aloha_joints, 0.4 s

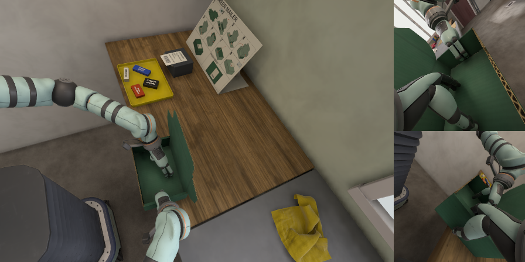R joints 48 42 -44 91 99 -77 -24, 494 -117 800, 6 -6 -100, 7 100 -6, 4, tips 13 40 103, 18 57 104, 4 57 103. L joints 55 29 -50 79 85 -66 -6, 532 21 793, 1 -1 -100, -36 93 -1, 76, tips 11 6 104, 18 -82 106, 3 -83 104. Torso joints 229. Base. Camera 446 -250 1557, 32 42 -85, 90 -41 14
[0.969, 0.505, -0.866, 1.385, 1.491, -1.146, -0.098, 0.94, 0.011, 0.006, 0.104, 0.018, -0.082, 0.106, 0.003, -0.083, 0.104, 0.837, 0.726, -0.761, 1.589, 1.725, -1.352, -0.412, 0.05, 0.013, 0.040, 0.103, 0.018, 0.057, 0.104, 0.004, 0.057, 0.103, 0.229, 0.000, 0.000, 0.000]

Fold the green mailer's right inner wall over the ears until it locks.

[0.970, 0.497, -0.874, 1.369, 1.493, -1.153, -0.102, 0.91, 0.013, 0.003, 0.104, 0.018, -0.082, 0.106, 0.003, -0.083, 0.105, 0.836, 0.721, -0.766, 1.579, 1.719, -1.351, -0.415, 0.13, 0.013, 0.036, 0.102, 0.018, 0.060, 0.104, 0.004, 0.060, 0.103, 0.229, 0.000, 0.000, 0.000]
